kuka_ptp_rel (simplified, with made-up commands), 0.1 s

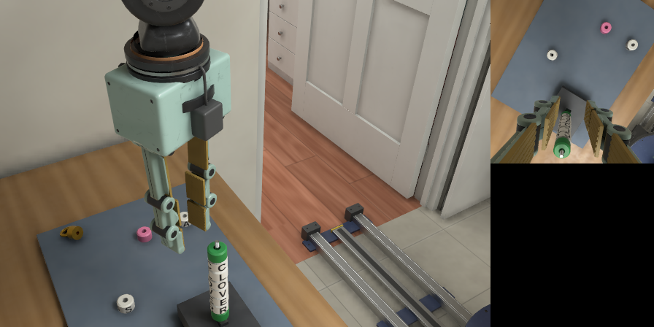R joints 17 47 77 0 56 50, 905 -269 1036, -1 1 -100, -92 -39 0, 42. Torso joints 158. Base. Camera 1092 203 1526, -40 -68 -61, -86 51 0

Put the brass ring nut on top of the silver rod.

PTP_REL {A1 0.26, A2 0.53, A3 -0.73, A4 0.29, A5 -0.02, A6 -7.75}
